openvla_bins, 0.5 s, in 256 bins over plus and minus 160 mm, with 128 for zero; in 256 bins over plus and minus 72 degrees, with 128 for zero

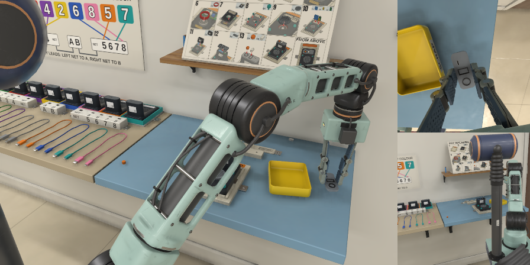R 356 116 864, 0 87 49, 99 7 -13, 30. Base. Camera 578, -1 -88 -48

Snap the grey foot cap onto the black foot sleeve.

61 77 126 129 187 159 27 128 128 128
